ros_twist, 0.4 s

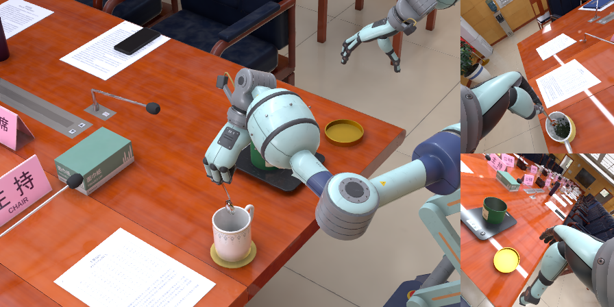R 465 -73 965, -1 0 -100, 97 26 -1, 96, tips 15 -21 117, 21 115 119, 4 116 120, -13 115 117. L 466 525 1005, 12 -12 -99, 4 -99 13, 0, tips 16 -41 123, 17 -53 125, 7 -45 63, -10 -44 56. Camera -331 1417 2041, 51 -59 -63, -78 -62 -5

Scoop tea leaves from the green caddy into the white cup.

right_twist: {linear: {x: 0.000, y: 0.000, z: 0.000}, angular: {x: 0.00, y: 0.00, z: 0.00}}
right_gripper: {position: 0.096}
right_thumb: {thumb_x: 0.000, thumb_y: 0.000, thumb_z: 0.000}
right_index: {index_x: 0.000, index_y: 0.000, index_z: 0.000}
right_middle: {middle_x: 0.000, middle_y: 0.000, middle_z: 0.000}
right_ring: {ring_x: 0.000, ring_y: 0.000, ring_z: 0.000}
left_twist: {linear: {x: 0.084, y: -0.097, z: 0.006}, angular: {x: -0.60, y: 0.14, z: -0.03}}
left_gripper: {position: 0.000}
left_thumb: {thumb_x: 0.000, thumb_y: 0.000, thumb_z: 0.000}
left_index: {index_x: 0.000, index_y: 0.000, index_z: 0.000}
left_middle: {middle_x: 0.000, middle_y: 0.000, middle_z: 0.000}
left_ring: {ring_x: 0.000, ring_y: 0.000, ring_z: 0.000}
